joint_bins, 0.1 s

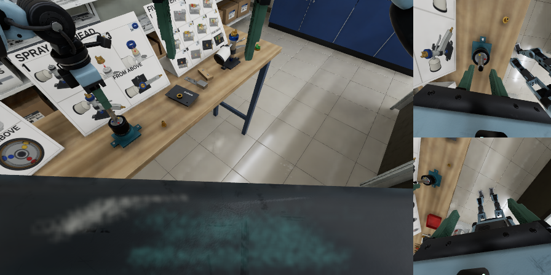R joints 117 8 -66 90 107 -115 90, 366 6 393, 0 0 -100, 0 -100 0, 110. L joints -40 133 41 103 -68 68 -5, 459 317 184, 0 0 -100, -70 -71 0, 35. Torso joints 502. Base. Camera 105 2 535, 56 2 -83, 4 -100 0

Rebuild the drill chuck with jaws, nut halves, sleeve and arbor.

129 128 128 128 128 128 128 255 136 121 130 138 127 135 134 81 128 128 128 128
